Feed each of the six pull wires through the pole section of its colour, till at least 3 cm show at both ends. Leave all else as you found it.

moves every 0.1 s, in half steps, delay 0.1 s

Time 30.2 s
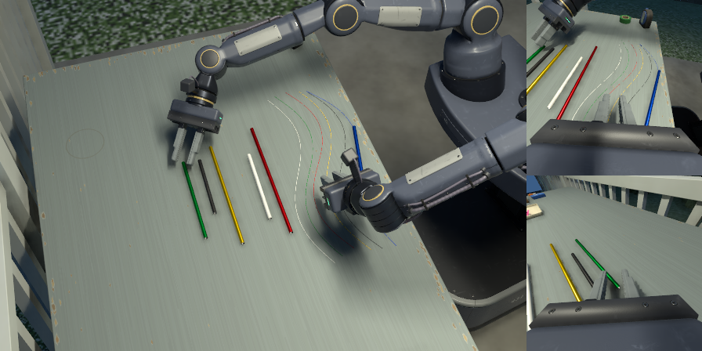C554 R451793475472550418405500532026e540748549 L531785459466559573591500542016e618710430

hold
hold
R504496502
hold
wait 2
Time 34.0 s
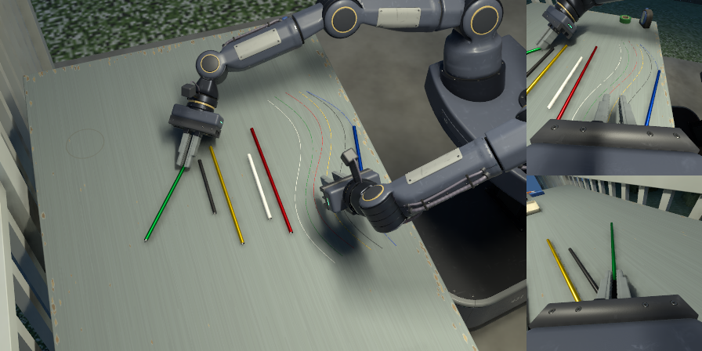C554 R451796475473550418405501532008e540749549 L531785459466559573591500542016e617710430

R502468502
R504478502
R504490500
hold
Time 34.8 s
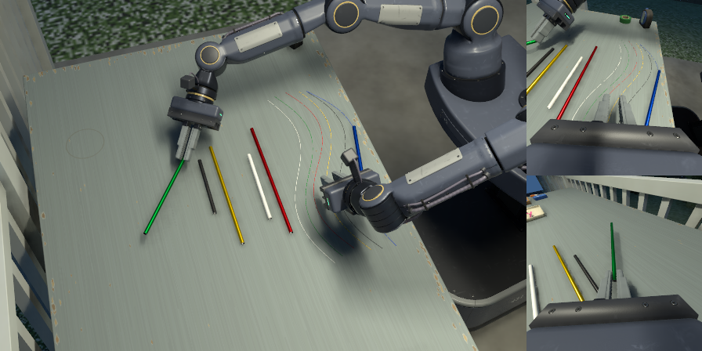C554 R453791475475550417404500529008e541746549 L531785459466559573591500542016e617710430

R563498521500464500500
R567500523500460500500
R567500523500460500500
R569502523500458498500
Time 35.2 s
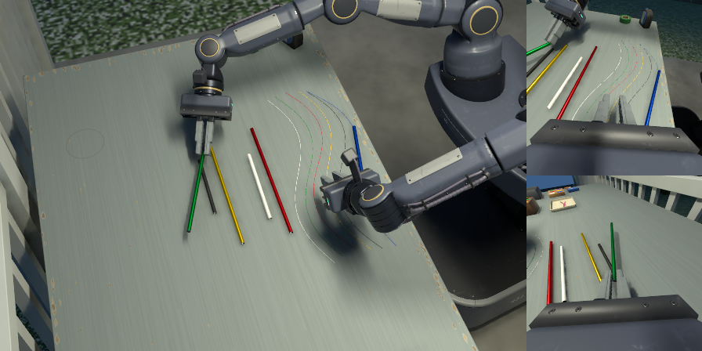C554 R464790479495550414400499505008e540744554 L531785459466559573591500542016e617710430

R565502521500462498500
R554510518500468500500
R540518514500478500500
R521526508500488500500
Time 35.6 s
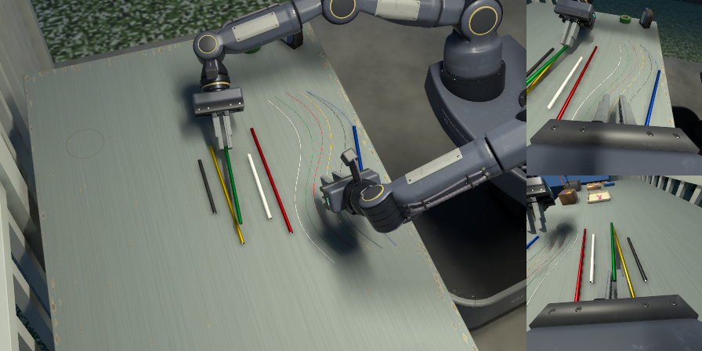C554 R477792483518550415402500479008e540746556 L531785459466559573591500542016e617710430

R508528503500496500510
R504518502500500500506
R504506500500500500500
hold
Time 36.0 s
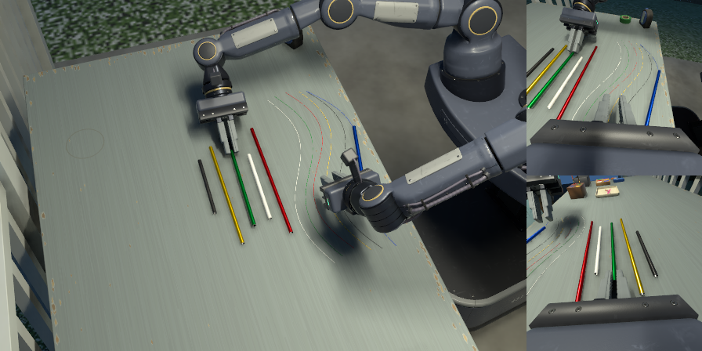C554 R479797484523550416403500474008e539749556 L531785459466559573591500542016e617710430

hold
hold
R502494500
R502478500
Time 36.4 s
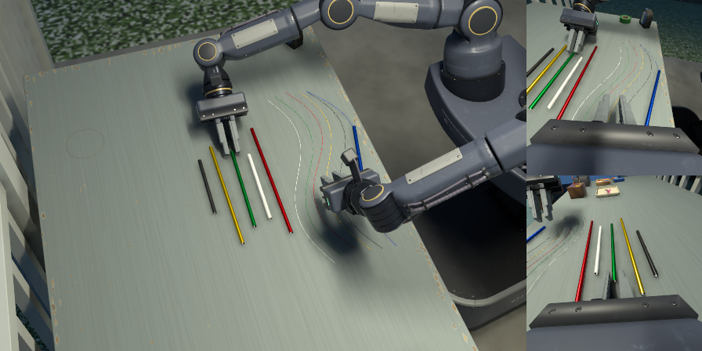C554 R479797484523550416404500474014e539749555 L531785459466559573591500542016e617710430

R500462498500502500510
R487464493500510500500
R470480485500520500500
R457496479500528500500
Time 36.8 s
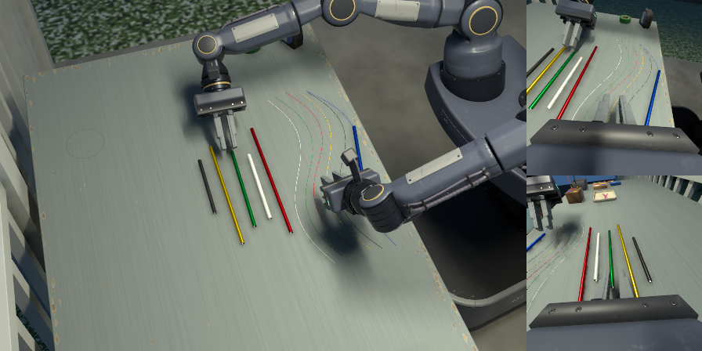C554 R477791483519550415402500478014e540747555 L531785459466559573591500542016e617710430

R451502475500532500500
R449504473502534502500
R453504477502532502500
R464502482500526500500
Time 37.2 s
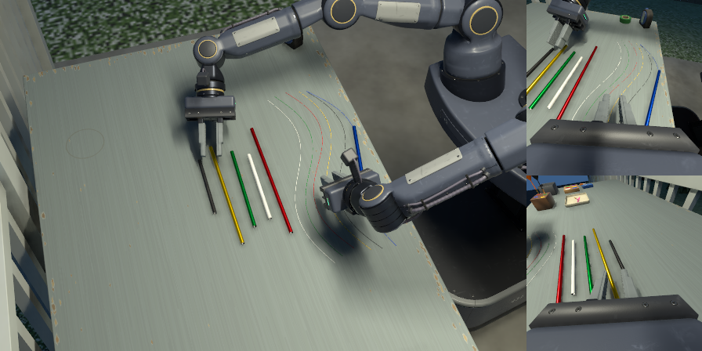C554 R466792478500551414400500500024e540747553 L531785459466559573591500542016e617710430

R473502489500518500500
R485500494500510502500
hold
hold
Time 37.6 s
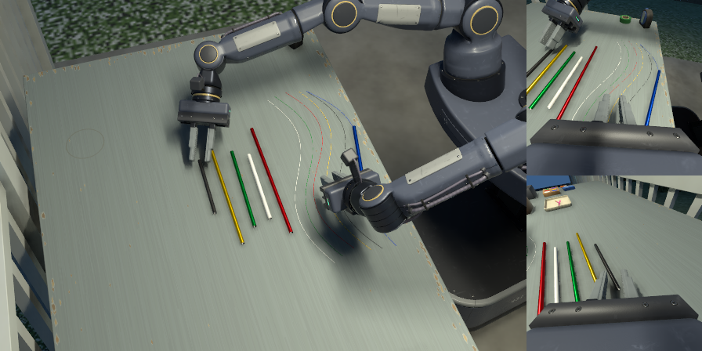C554 R461793476490551415401500511024e540748551 L531785459466559573591500542016e617710430

hold
R504508502
R504516502500502500500
R502522502
R502518502
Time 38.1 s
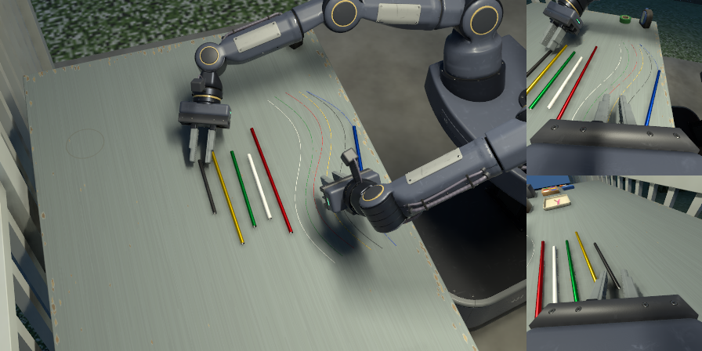C554 R461795476490551415401500512024e540748551 L531785459466559573591500542016e617710430

hold
hold
hold
R502500500500500500497
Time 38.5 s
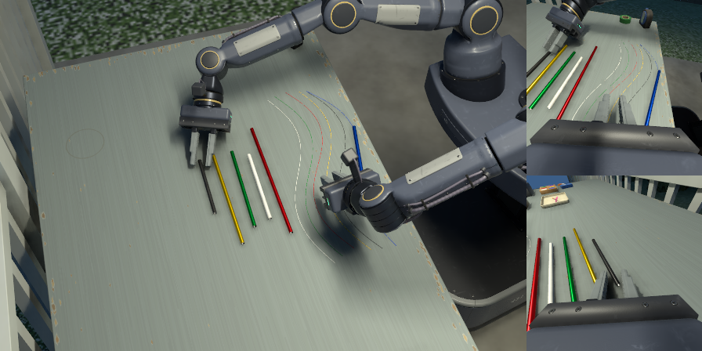C554 R461797476489551415401500512024e540749551 L531785459466559573591500542016e617710430

hold
hold
hold
R504500502500500500497
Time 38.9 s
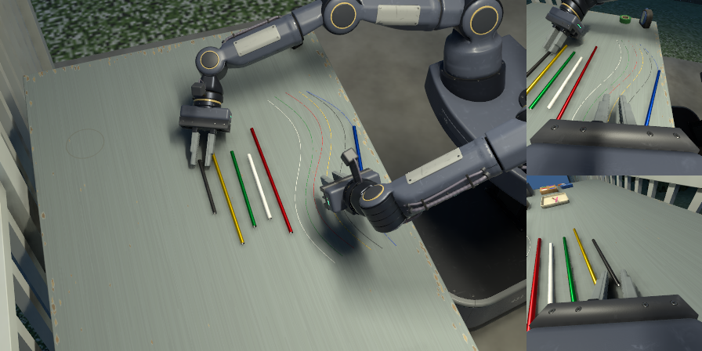C554 R461797476489551414401500512021e540749551 L531785459466559573591500542016e617710430

hold
R504500500500500500497
hold
R502500500500500500497
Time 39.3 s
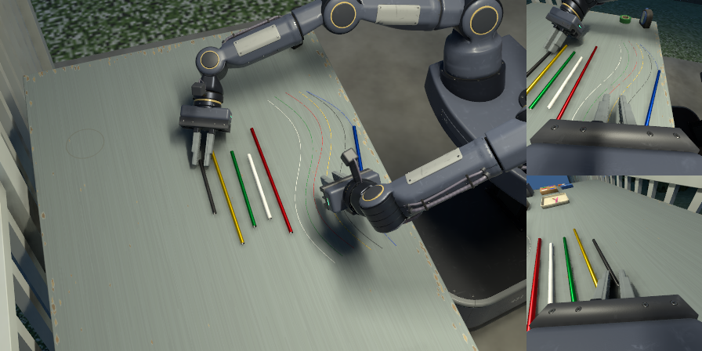C554 R461797476489551414401500512016e540749551 L531785459466559573591500542016e617710430

hold
R502500502502500500497
hold
R504500500500500500497
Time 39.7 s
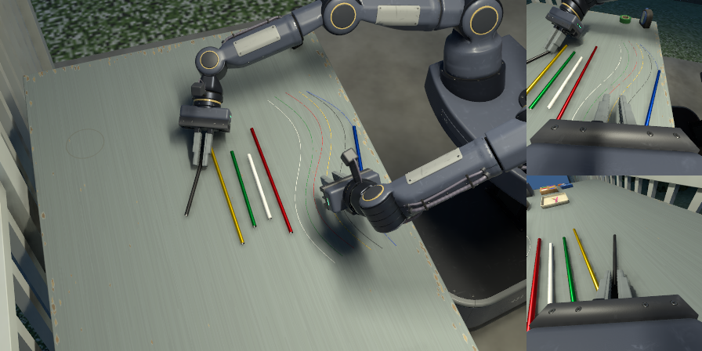C554 R461797476490551415401500512010e540749551 L531785459466559573591500542016e617710430

hold
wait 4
R504492500
R504478500
R504466502
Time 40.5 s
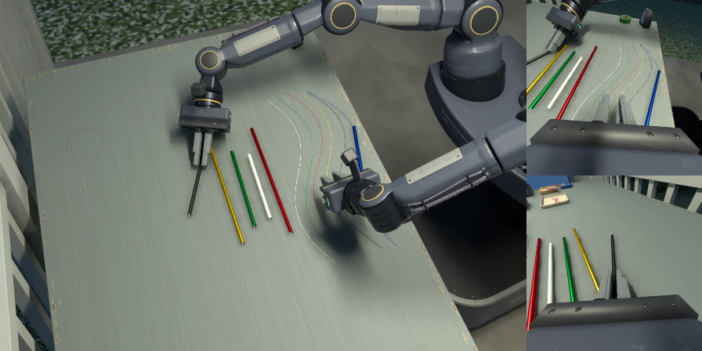C554 R461797476490551414401500512008e540749551 L531785459466559573591500542016e617710430

R504466502
R504476502
R502486500
hold
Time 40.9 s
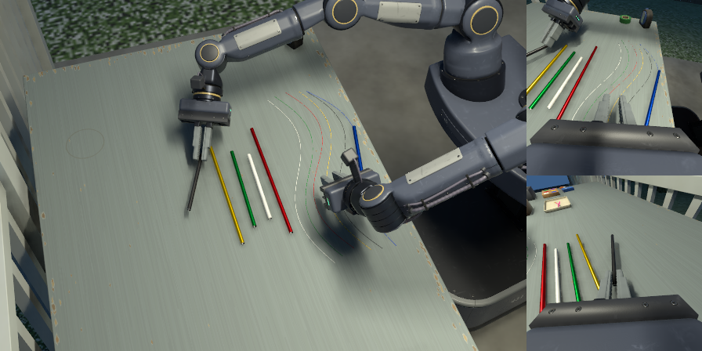C554 R461791476490551414401500512008e540746551 L531785459466559573591500542016e618710430

hold
hold
R527498523500492500500
R551500547500482500500
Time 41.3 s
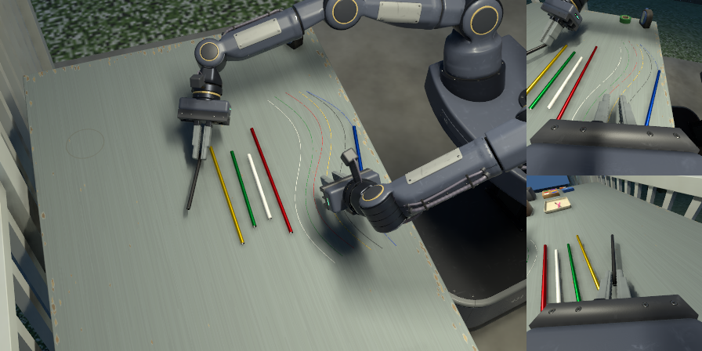C554 R461791476490551415401500512008e540746551 L531785459466559573591500542016e617710430

R570498567500474500500
R580500574500470500500
R583500577500470500500
R585500579500470500500
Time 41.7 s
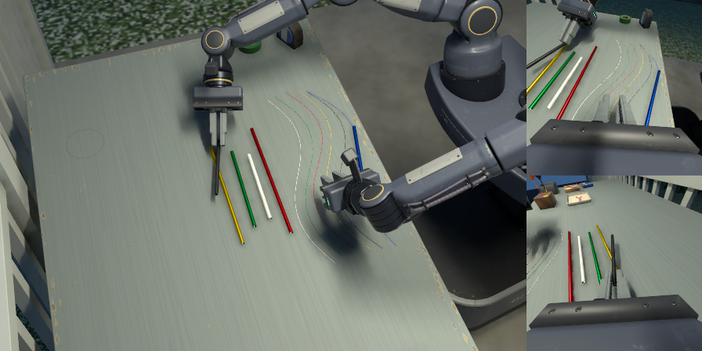C554 R473791487503551414400500497008e542736563 L531785459467559573591500542016e617710430

R585500579500468500500
R581500576500468500500
R570506567500474500500
R556514550500480500500
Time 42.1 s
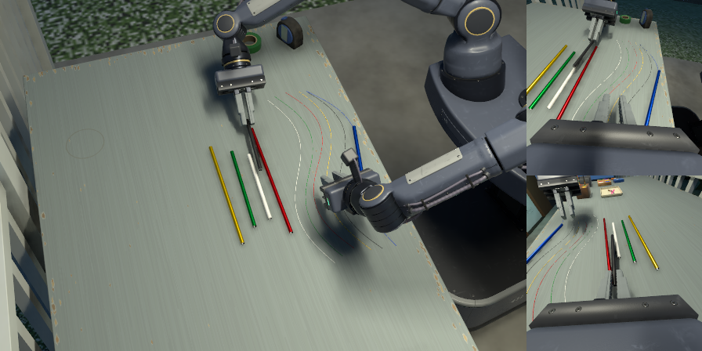C554 R490792503521551416403499476008e546728574 L531785459467559573591500542016e617710430

R533524529502488500500
R513528511502494498506
R504518502
hold
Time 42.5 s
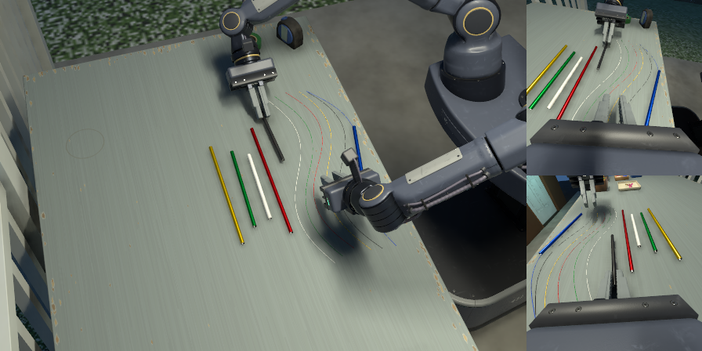C554 R497796510528551419406500467008e546728578 L531785459466559573591500542016e617710430

hold
hold
hold
R502494500 L500498504
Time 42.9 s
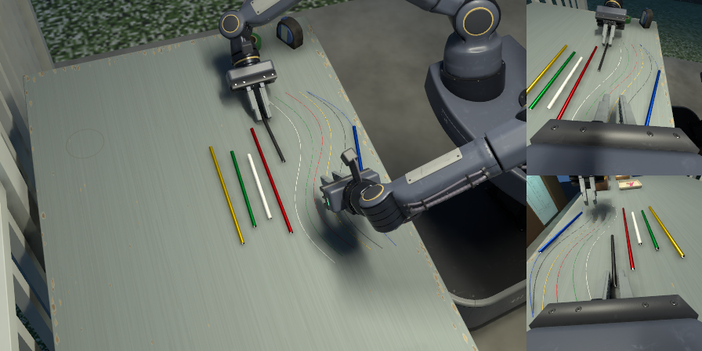C554 R497797510529551419406501467014e546729578 L531785459466559573591500542016e617710430

R504474500 L486500522500502502500
R510454499500500502497 L469504544502504502500
R536454494500504502500 L453506566
R565468489502508500500 L444506577502504500500
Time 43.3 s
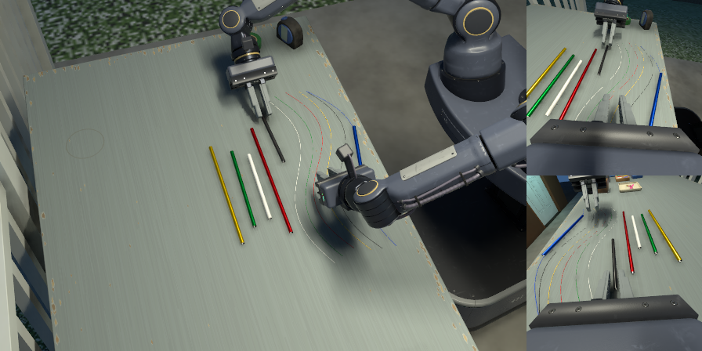C554 R498792510529551419406500467014e547725578 L528785463467559574591500540016e615712431

R591478486504510500497 L439506583500506502500
R603482485504510502500 L438508581500506502500
R613484482504510502497 L437506585502504502500
R611484482504510502500 L438506581502504502500
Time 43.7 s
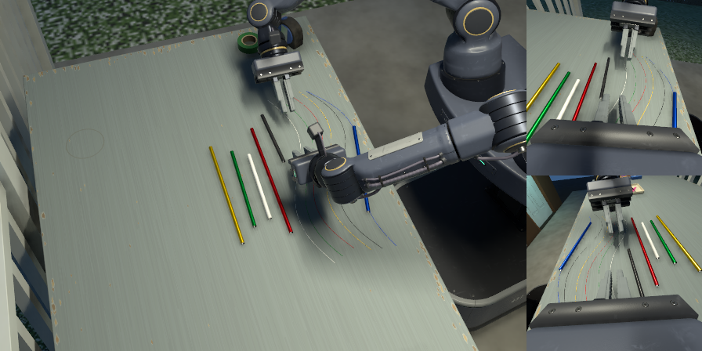C554 R514787507523553418404500473008e558710582 L515787480470558576593500537016e603719440

R611484482504510500500 L440508579502504502500
R605486484504510500500 L449512568502504502500
R585488487502508500500 L469520544
R561490489502506502500 L488528517
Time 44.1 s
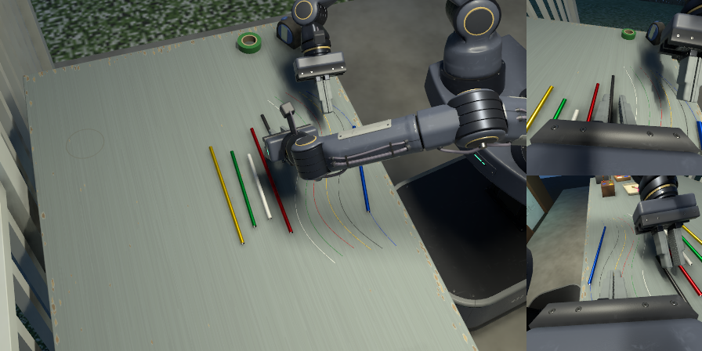C554 R536784504516555418402500481001e572698586 L503789496473557578594500533016e593729450

R532494495 L498520500
L502508498
hold
hold
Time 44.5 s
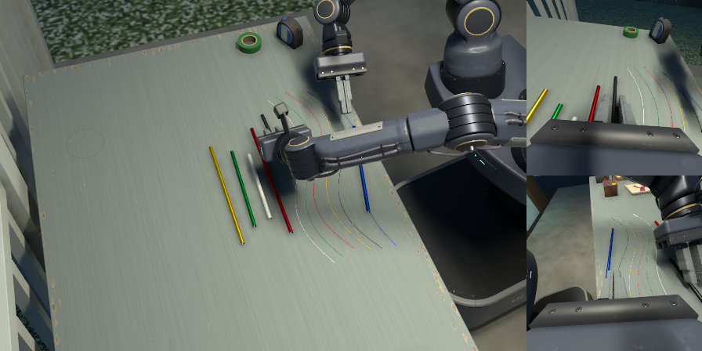C554 R544783502513556418401499484001e578694586 L501793498472556578594500533016e591733452

hold
hold
R502500498
R502498496 L504498498
hold
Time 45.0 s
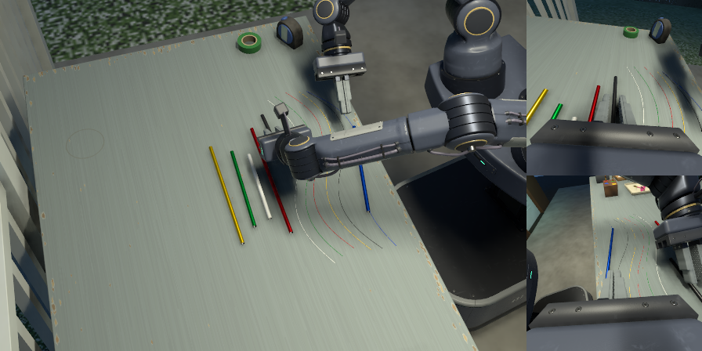C554 R544784502514556418401500483001e577694586 L501793498472556578594500533016e591733452

hold
hold
L504506504500494500500
L505514508498490500500
L505518506
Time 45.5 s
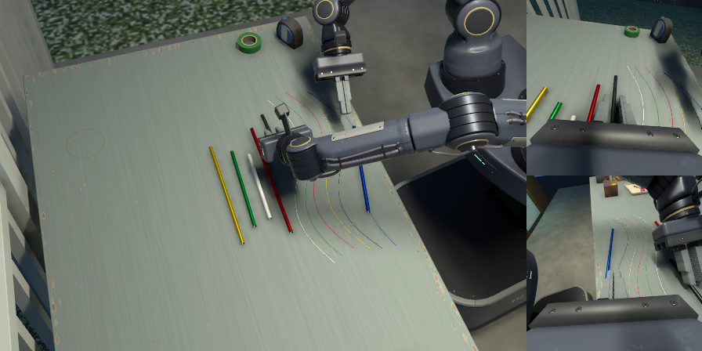C554 R543783502514556418401500483001e577694586 L501794498470556577593500536016e591732451

L504518502500498500500
R502500500
hold
hold
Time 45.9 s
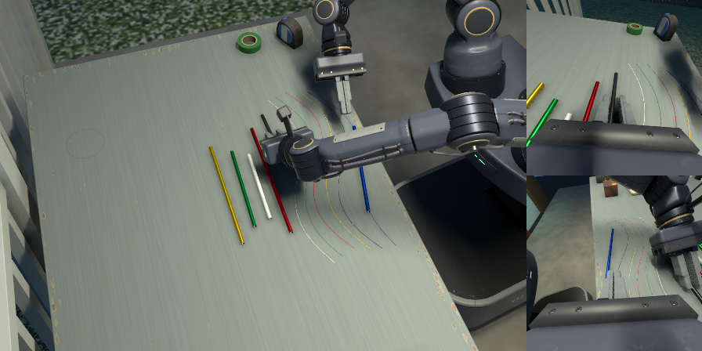C554 R544783502514556418401500483001e577694586 L502797499469556576593500538016e592732451

L502504500500500500497
hold
hold
hold
hold
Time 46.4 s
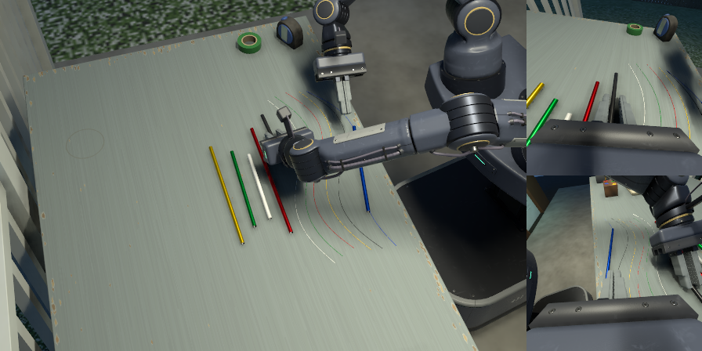C554 R544783502514556418401500483001e577694586 L502797499469556577593500538017e592732451

L502504500498500500497
hold
L502504500498500500497
hold
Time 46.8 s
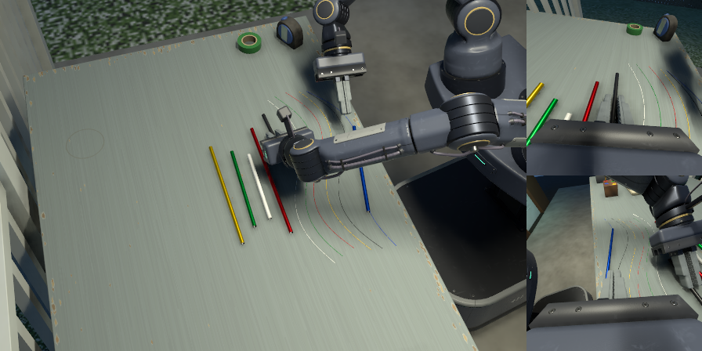C554 R544783502514556418401500483001e577694586 L502797499469556577593500538012e592732451

L502504500498500500497
hold
hold
hold
hold
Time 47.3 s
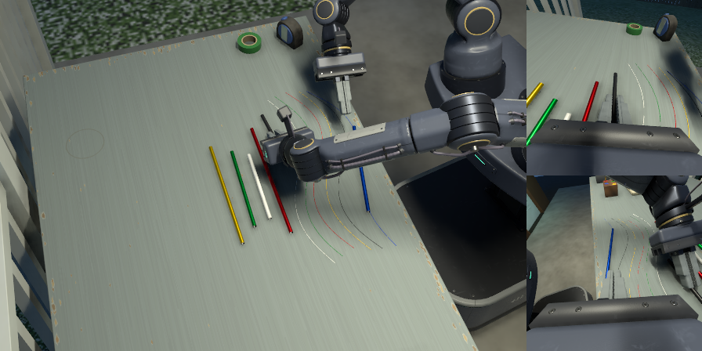C554 R544783502514556418401500483001e577694586 L502797499469556577593500538008e592732451

L502498498
L505478491
L510454483
L530450461500496500500
R504498496 L549468436500492500500
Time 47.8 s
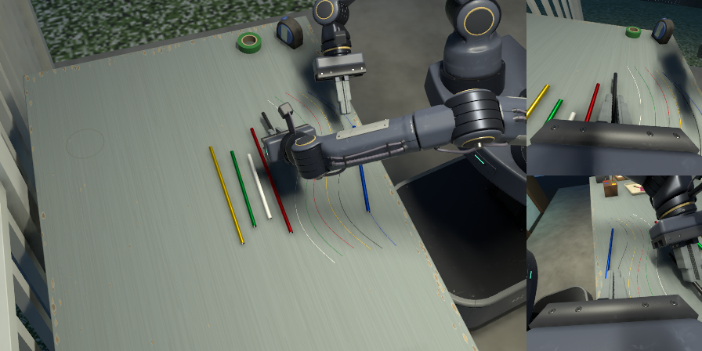C554 R543783502514556418401500483001e577694586 L503791497469557576593500538008e593729450

R504502477506496503500 L564486419500490500500
R505504457515490508500 L569494412500490500500
R509508439523486512500 L571500412500490500500
R510508426530484513500 L573500410500490500500
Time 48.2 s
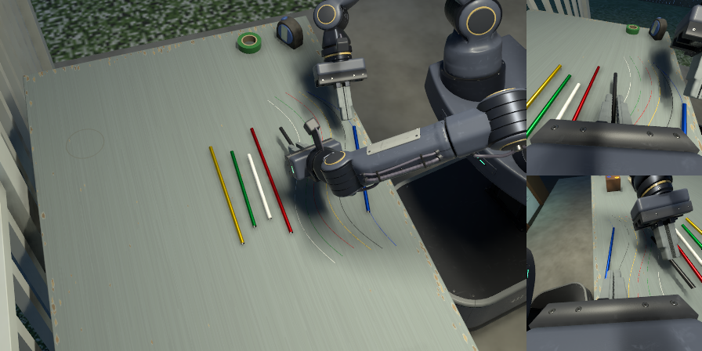C554 R544784496515562423402498479001e576694583 L516789480463557574589500545008e604718439

R510510422530482515500 L571500414500492500500
R509508421530482517500 L571500412500490498500
R510510422530482517500 L569500414500490498500e553476468
R510508422530482517508 L571498412500490500500e553478472
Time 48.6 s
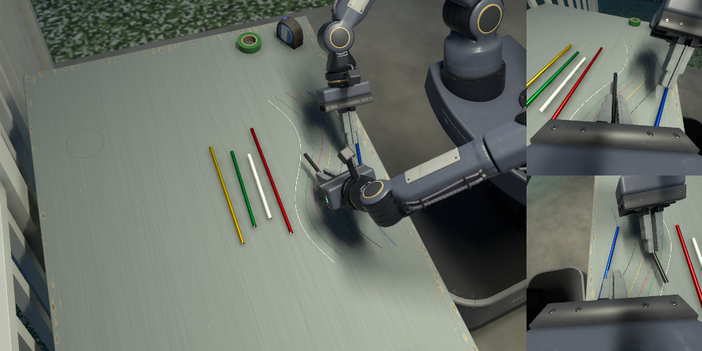C554 R545786480517578440406494466001e574693568 L530789462458557571586500551008e617711429

R508508425530484515500 L571500412500490500500
R506508425530484515500 L571500412500490500500
R506508423530482515500 L571500412500490500500
R506508425530482515500 L569500414500490500500
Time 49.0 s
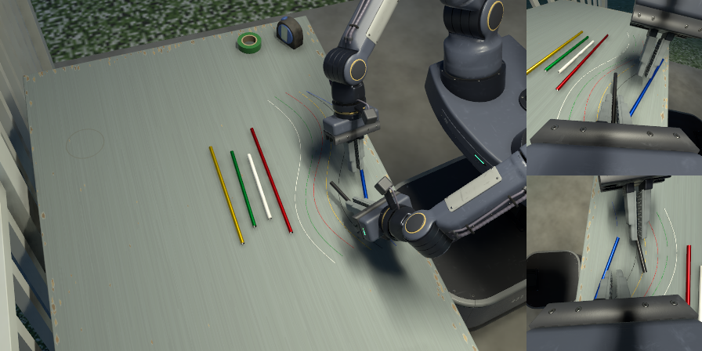C554 R547789464514591461412493452007e575694547 L544789443452557567582500558008e629707423

R506506425530482515500 L569500416500490498500
R506506425530482517500 L569500414500490498500
R506506425530482517500 L569500416500492500500
R506506425528482515500 L569500414500492500500
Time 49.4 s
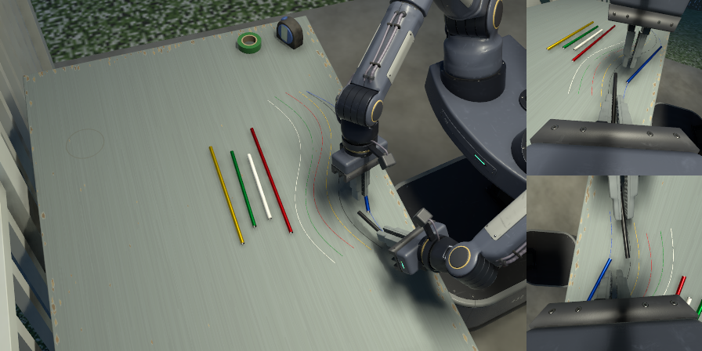C554 R548790448507598483420496440007e579702524 L558789425448557564577500564008e639705419

R505510431523486512500 L566506418500492500500
R502516441517490510500 L560512427500492500500
R503522457509494505500 L545520449
R504526467 L531524466
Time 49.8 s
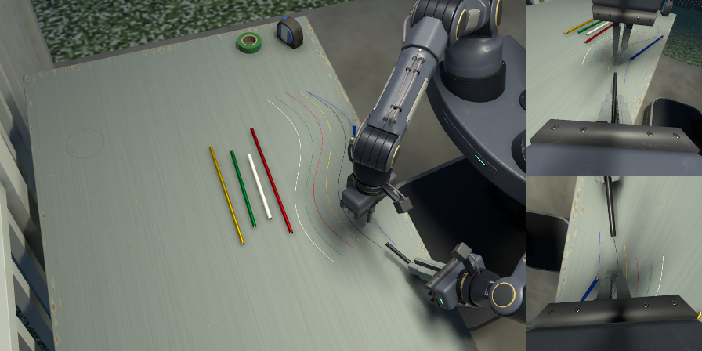C554 R548793434500600500426500432007e583717505 L572791408444556561573500568008e646706415

R502518484 L514516484
hold
hold
R500498502
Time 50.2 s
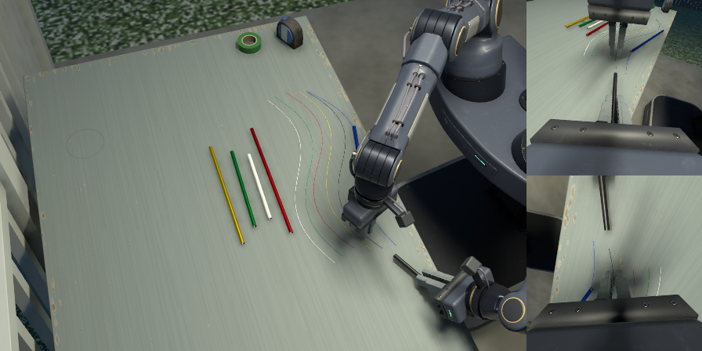C554 R549796431500600500427500432007e583723500 L574794405444556561573500568008e647708412

hold
hold
L498500504
hold
hold
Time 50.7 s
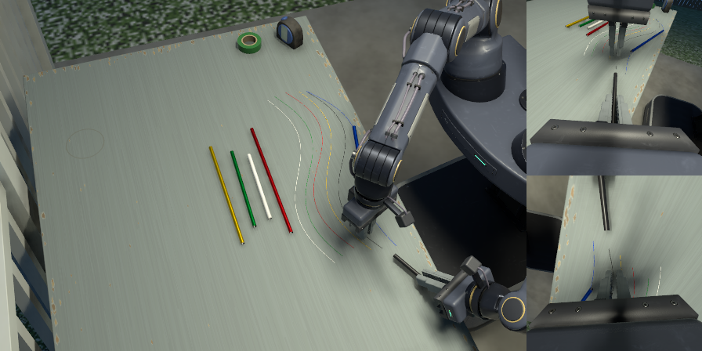C554 R549796431500600500427500432007e583723500 L574794405444557561573500568008e647708412

hold
R500498502500500502497
hold
R502498502500500500500
hold
